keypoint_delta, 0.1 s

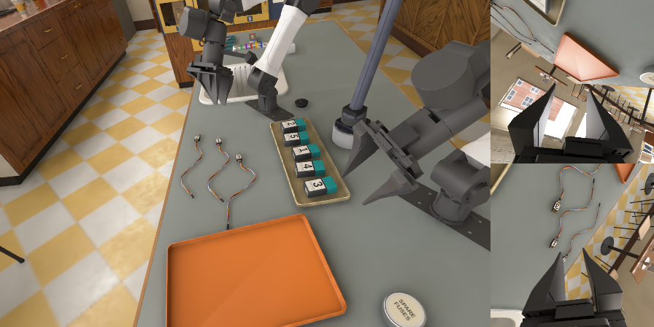R -113 368 700, -27 84 -47, -44 -54 -72, 36. L 151 369 344, -78 61 -13, 39 31 -87, 57. Camera 1341, -8 65 76, 99 12 0

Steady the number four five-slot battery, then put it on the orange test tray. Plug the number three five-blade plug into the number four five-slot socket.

R498496485508507525530518508 L483493518507514514515518519
